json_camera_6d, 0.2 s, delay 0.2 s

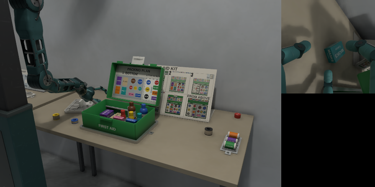R -240 37 1534, 72 30 62, 69 -25 -68, 73, tips 0 -44 153, 39 22 153, -39 23 152. Base. Camera 1391, -3 -94 -33
{"arm": {"position": [-0.240, 0.037, 1.534], "rotation": [0.051, -0.921, 0.386, 0.691, -0.246, -0.680], "gripper": 0.073, "thumb": [0.000, -0.044, 0.153], "index": [0.039, 0.022, 0.153], "middle": [-0.039, 0.023, 0.152]}, "base": [0.000, 0.000, 0.000]}

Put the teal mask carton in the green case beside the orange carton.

{"arm": {"position": [-0.224, 0.039, 1.533], "rotation": [0.134, -0.923, 0.359, 0.615, -0.207, -0.761], "gripper": 0.073, "thumb": [0.000, -0.044, 0.153], "index": [0.039, 0.023, 0.153], "middle": [-0.039, 0.023, 0.153]}, "base": [0.000, 0.000, 0.000]}
